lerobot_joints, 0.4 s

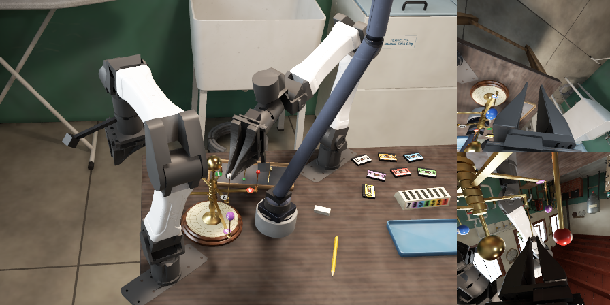R joints 86 -14 132 -15 73 -5, 40 125 202, -24 95 -21, -97 -25 -2, 11. L joints 17 -21 109 79 83 -93, 282 257 177, 17 -17 -97, 91 -34 22, 24. Camera -591 815 946, 55 -59 -59, -71 -70 4
{"right_j1.pos": 86.3, "right_j2.pos": -13.7, "right_j3.pos": 132.1, "right_j4.pos": -15.4, "right_j5.pos": 72.5, "right_j6.pos": -5.0, "right_grip.pos": 14, "left_j1.pos": 17.1, "left_j2.pos": -20.9, "left_j3.pos": 109.3, "left_j4.pos": 79.2, "left_j5.pos": 83.4, "left_j6.pos": -93.5, "left_grip.pos": 32}

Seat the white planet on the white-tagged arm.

{"right_j1.pos": 86.3, "right_j2.pos": -12.7, "right_j3.pos": 132.1, "right_j4.pos": -15.4, "right_j5.pos": 72.6, "right_j6.pos": -5.0, "right_grip.pos": 14, "left_j1.pos": 17.1, "left_j2.pos": -20.9, "left_j3.pos": 109.3, "left_j4.pos": 79.2, "left_j5.pos": 83.4, "left_j6.pos": -93.5, "left_grip.pos": 32}
